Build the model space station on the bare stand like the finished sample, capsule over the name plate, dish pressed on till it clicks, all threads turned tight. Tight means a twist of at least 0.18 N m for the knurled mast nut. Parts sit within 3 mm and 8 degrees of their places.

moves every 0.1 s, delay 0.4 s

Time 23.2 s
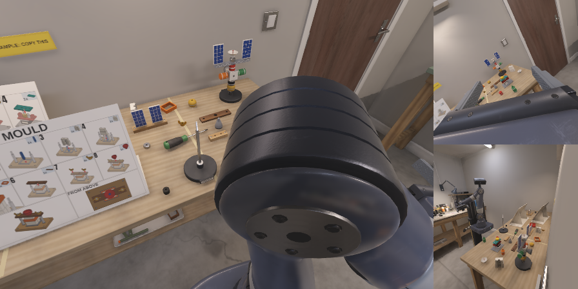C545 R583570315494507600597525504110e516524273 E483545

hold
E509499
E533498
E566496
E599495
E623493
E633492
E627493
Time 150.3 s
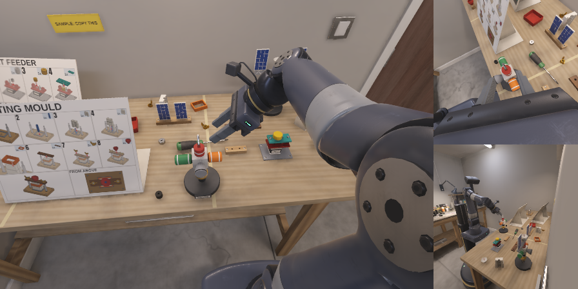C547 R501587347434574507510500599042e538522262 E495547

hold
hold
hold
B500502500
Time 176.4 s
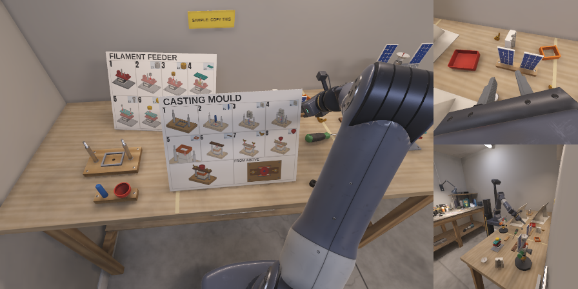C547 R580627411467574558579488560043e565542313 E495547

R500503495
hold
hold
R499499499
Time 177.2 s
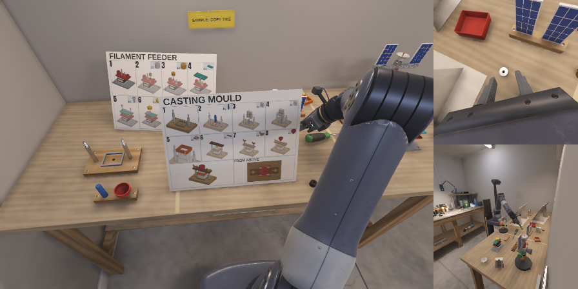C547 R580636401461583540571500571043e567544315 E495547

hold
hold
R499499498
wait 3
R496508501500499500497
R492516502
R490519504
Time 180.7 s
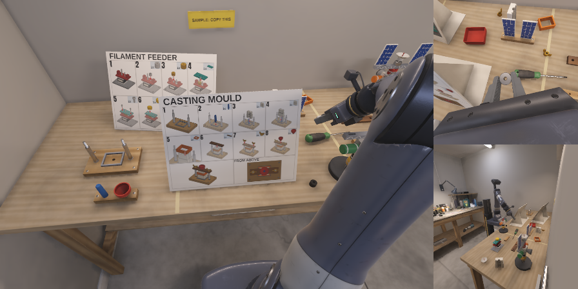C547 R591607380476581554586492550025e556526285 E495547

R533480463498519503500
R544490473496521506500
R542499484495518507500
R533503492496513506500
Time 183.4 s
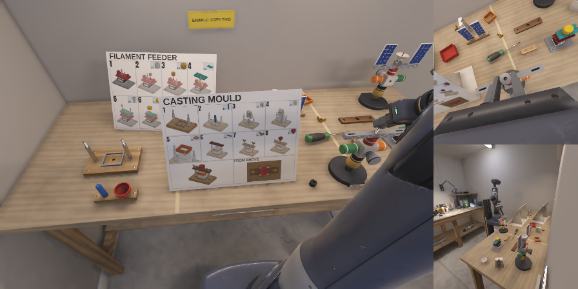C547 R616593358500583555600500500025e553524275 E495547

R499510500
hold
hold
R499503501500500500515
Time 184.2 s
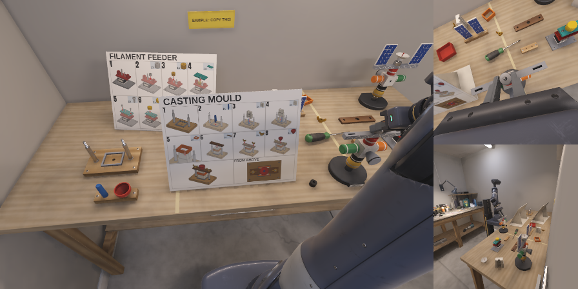C547 R616598358500583556600500500025e554524276 E495547

R500490493
R500482488
R500475483
R501471481
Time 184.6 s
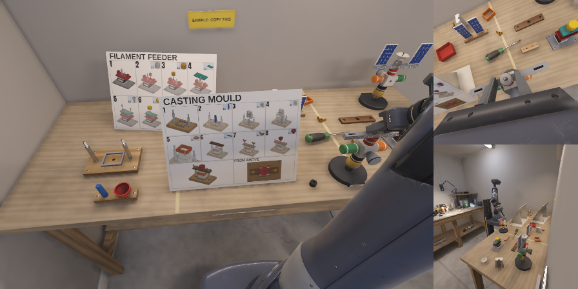C547 R616599358500583556600500500040e554524276 E495547

R500475483
R500483488
R500492494
hold
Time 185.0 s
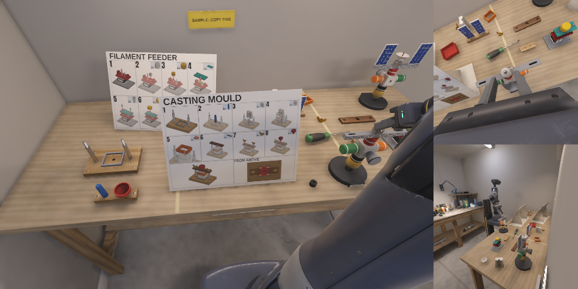C547 R616589352500583556600500500040e549523271 E495547

R500500500
hold
hold
hold
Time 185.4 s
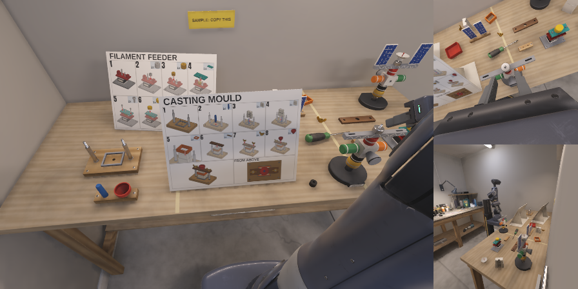C547 R616584349500583556600500500040e547522270 E495547

hold
R500500501
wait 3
R499500500499494497500
R499501501498488493500
R499501502498482489500
R499501502497476485500
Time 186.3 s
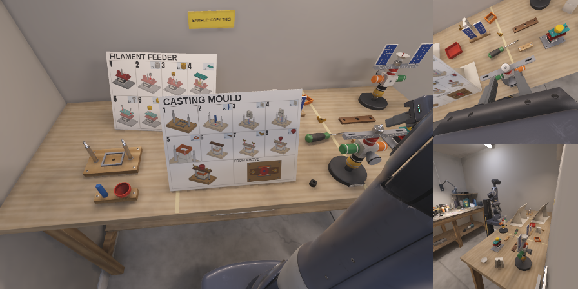C547 R616584349500583556600500500040e548523270 E495547

R499502502497472484500
R499502502497471484500
R499502502497471484500
R499501503497470484500
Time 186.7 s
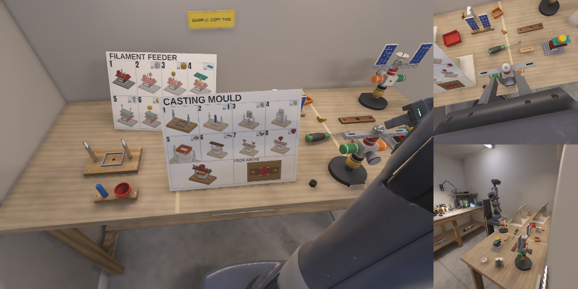C547 R616585350499585552593483531040e549523271 E495547

R499502503497470484500
R499502502498469484500
R500501502498468485500
R500501502497467485500
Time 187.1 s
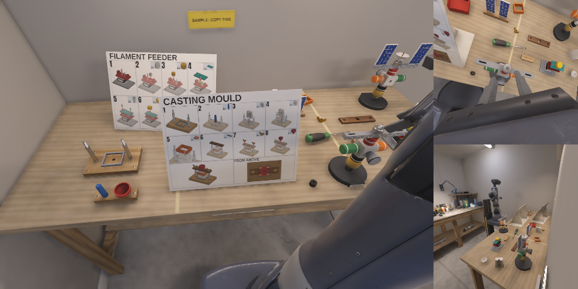C547 R615586351497588548569467564040e551523273 E495547

R499502502497467485500
R499502502498466485500
R499502502498465485500
R500502502497465485500
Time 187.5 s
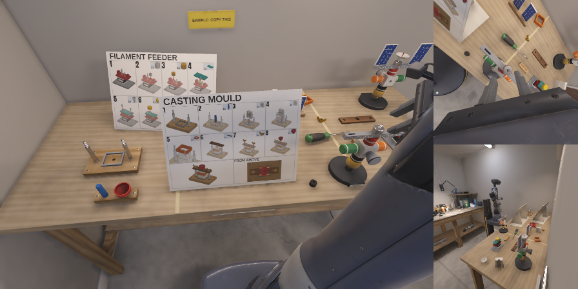C547 R615587352495590543523459589040e553524275 E495547

R500501502497464486500
R499501502497464487500
R500501503498464487500
R500502502498464488500
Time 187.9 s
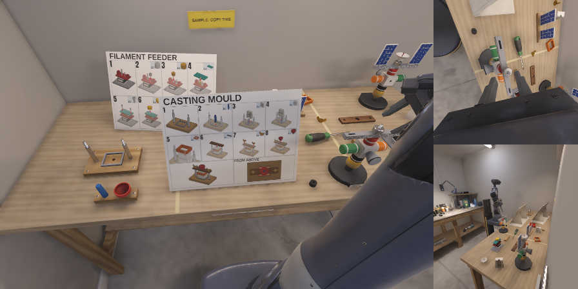C547 R615587352495593537467464587040e554524277 E495547

R500501502498464488500
R499501502498464488500
R499501502497464489500
R500501502497463490500
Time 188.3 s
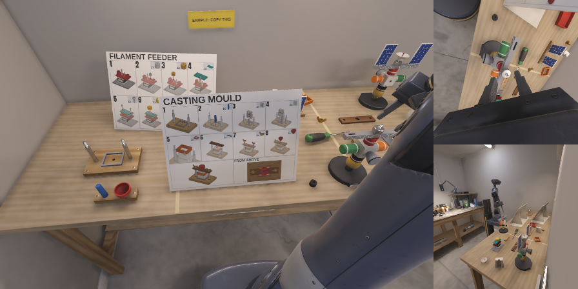C547 R615588353494595530421477557040e557525280 E495547

R500501501497463490500
R500501502498463491500
R500501502498463492500
R501501502497462492500
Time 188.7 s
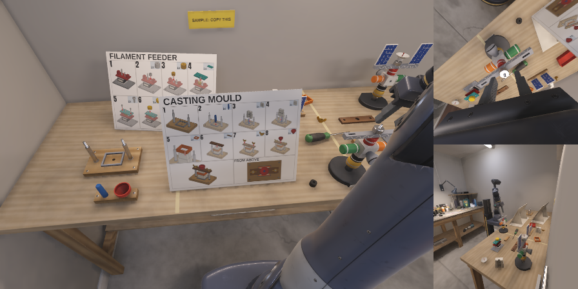C547 R615589355494597523400494499040e558526283 E495547

R500500501497463492500
R500501502497464493500
R500500502497464493500
R500500501497465494500
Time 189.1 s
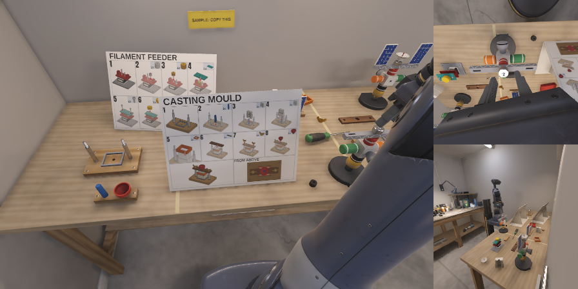C547 R616589355495598517412504452040e560527286 E495547

R500500501497465495500
R500500502497466496503
R500500502497466496500
R500500501497467496500
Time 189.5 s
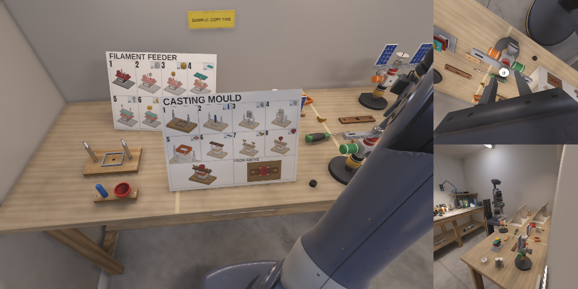C547 R616589356497599511450508414040e561528288 E495547

R500500501497468497500
R500500501497469497500
R500499501498475498500
R499499501498482499500
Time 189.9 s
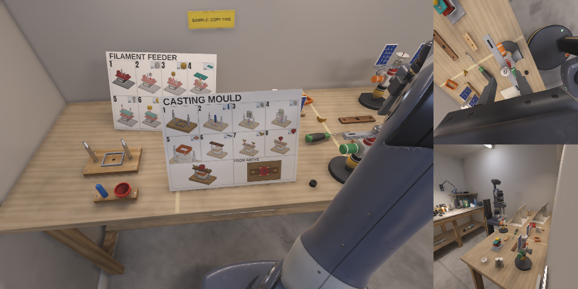C547 R616589357498600504505504400043e562529291 E495547

R500500500498488499500
R500500500499493500500
R500499500500497500500
hold
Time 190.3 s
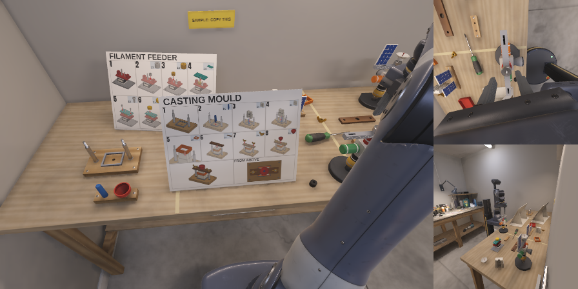C547 R616589358500600501536501407043e562530293 E495547

hold
hold
hold
R500507499
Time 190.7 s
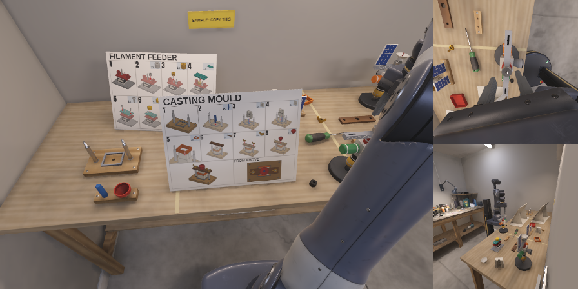C547 R616589358500600500542500409043e562530293 E495547

R500514498
R500517498
R500516498
R500514499
R500510499
R500506499
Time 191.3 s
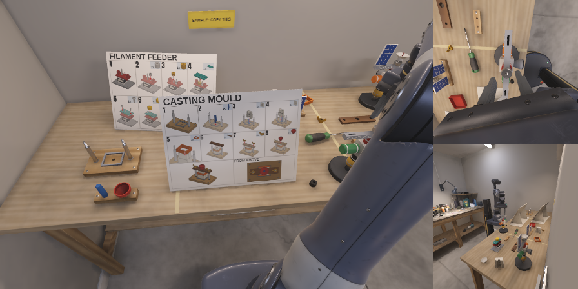C547 R616593357500600500542500409043e562530293 E495547

hold
hold
R499499500500500500460
R499499500500500500460
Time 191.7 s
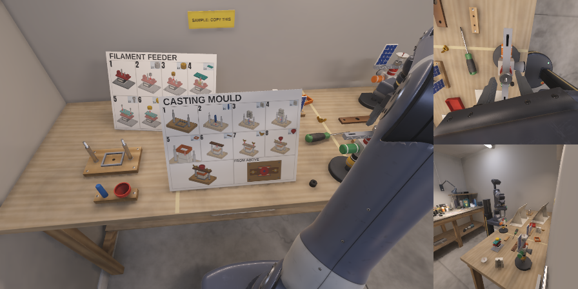C547 R616599357500600500542500409043e563531293 E495547

R500500499500500500460
R500500499500500500466
hold
hold
